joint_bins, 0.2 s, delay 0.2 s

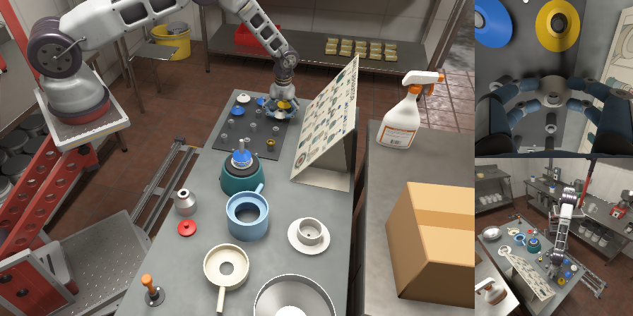R joints 15 69 73 0 37 30, 850 -174 817, 1 0 -100, 71 -71 1, 38, tips 18 -28 131, 18 26 130, -18 26 130, -18 -28 130. Torso joints 544. Base. Camera 153 -955 1625, 37 60 -71, 83 -55 -3

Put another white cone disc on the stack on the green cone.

136 110 153 128 122 120 47 128 128 128 128 128 128 128 128 128 128 128 128 128 128 128 128
